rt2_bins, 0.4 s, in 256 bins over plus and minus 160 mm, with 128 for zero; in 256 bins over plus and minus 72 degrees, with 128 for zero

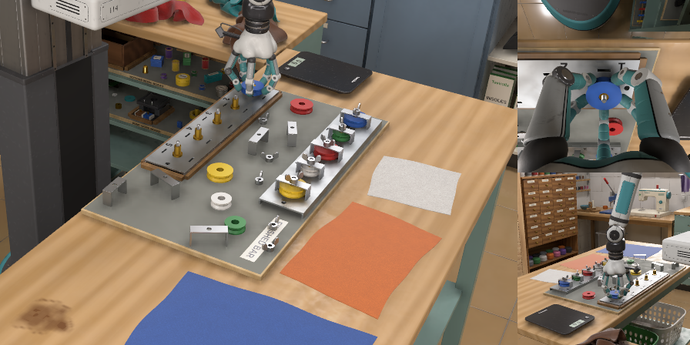R 375 217 50, 0 0 -100, 72 69 0, 50, tips 0 -33 146, 31 -10 146, 20 27 146, -19 27 146, -31 -10 146. Camera 1429 -1388 997, -45 72 -53, 82 57 7

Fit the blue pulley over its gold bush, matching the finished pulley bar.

0 128 128 126 128 128 128 198 128 129 127 128 128 128 128 128 128 128 128 128 128 128 128
